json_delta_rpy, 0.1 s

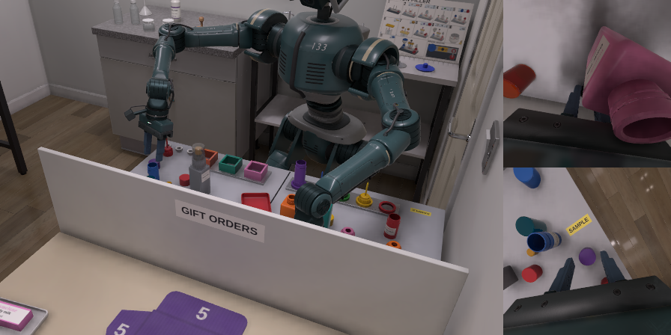R 553 -215 50, 21 0 -98, 1 -100 0, 49. L 623 414 17, 22 8 -97, -35 94 0, 23. Base. Camera 1214 802 795, -61 -56 -56, -69 73 3

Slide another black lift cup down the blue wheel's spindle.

{"left": {"position": {"x": -1.0, "y": -0.5, "z": 11.5}, "grip": 0.12}}
